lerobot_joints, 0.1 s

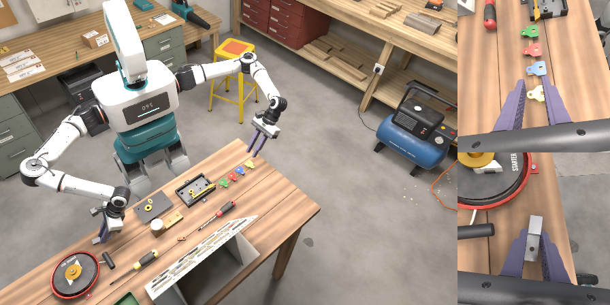R joints 101 51 -119 106 -103 96 153, 419 -394 898, -8 -52 -85, -99 15 0, 21. L joints 110 74 -113 90 -53 75 -74, 460 336 991, 6 -54 -84, -99 -11 0, 27. Torso joints 374. Base. Camera 1171 -279 2103, -53 36 -77, 56 83 0
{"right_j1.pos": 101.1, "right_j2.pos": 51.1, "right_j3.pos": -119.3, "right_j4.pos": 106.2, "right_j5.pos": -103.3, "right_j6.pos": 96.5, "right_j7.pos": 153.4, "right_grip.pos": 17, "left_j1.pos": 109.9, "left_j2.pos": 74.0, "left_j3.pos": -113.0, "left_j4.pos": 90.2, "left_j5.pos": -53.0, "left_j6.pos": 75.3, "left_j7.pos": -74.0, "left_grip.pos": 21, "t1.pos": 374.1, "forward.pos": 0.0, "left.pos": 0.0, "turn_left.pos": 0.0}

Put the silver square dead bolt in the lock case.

{"right_j1.pos": 104.4, "right_j2.pos": 52.3, "right_j3.pos": -117.7, "right_j4.pos": 109.9, "right_j5.pos": -101.8, "right_j6.pos": 99.7, "right_j7.pos": 151.9, "right_grip.pos": 9, "left_j1.pos": 110.0, "left_j2.pos": 74.1, "left_j3.pos": -113.0, "left_j4.pos": 90.3, "left_j5.pos": -53.0, "left_j6.pos": 75.3, "left_j7.pos": -74.0, "left_grip.pos": 21, "t1.pos": 374.1, "forward.pos": 0.0, "left.pos": 0.0, "turn_left.pos": 0.0}
